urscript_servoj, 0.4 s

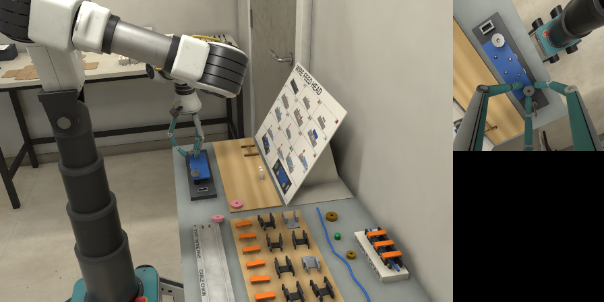R joints 70 12 -112 121 59 -79 -5, 316 95 57, 0 0 -100, -51 86 0, 30, tips 0 -21 200, 18 11 199, -19 11 200. Torso joints 486. Camera 279 -1098 715, 11 87 -49, 99 -15 -5
servoj([1.2264, 0.2153, -1.9628, 2.1074, 1.0278, -1.3786, -0.0863])
rq_move(211)
set_thumb([0.000, -0.021, 0.200])
set_index([0.018, 0.011, 0.199])
set_middle([-0.019, 0.011, 0.200])
set_torso([0.486])

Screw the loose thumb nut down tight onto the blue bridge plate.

servoj([1.3776, 0.1603, -2.0962, 2.1161, 1.0873, -1.2221, -0.9963])
